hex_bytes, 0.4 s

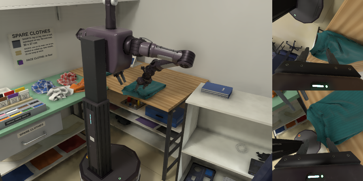R 46 758 1619, -31 86 40, 86 7 51, 60. L -94 758 1731, 45 86 -24, 35 8 93, 59. Base. Camera 1661, 1 43 90, 100 -2 0

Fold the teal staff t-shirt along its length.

85285078080080080073C7B5848780800800800758800800800
